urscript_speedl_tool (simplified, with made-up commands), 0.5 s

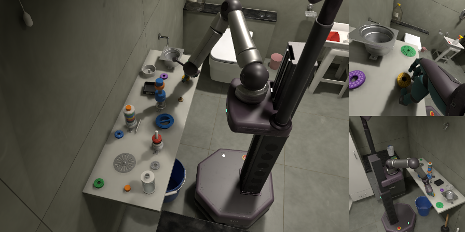R 68 1233 1307, -27 95 15, 49 0 87, 34, tips 16 13 110, 15 80 110, 6 44 74, -10 40 66, -22 40 59. Base. Camera 2070, 0 77 63, 100 0 0

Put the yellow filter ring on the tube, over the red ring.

speedl(in_tool([-0.001, -0.001, 0.021, 0.00, 0.00, 0.00]), a=5)
rq_move(165)
set_thumb([0.000, 0.000, 0.000])
set_index([0.000, 0.000, 0.000])
set_middle([0.000, 0.000, 0.000])
set_ring([0.000, 0.000, 0.000])
set_little([0.000, 0.000, 0.000])
set_base([0.000, 0.000, 0.000])
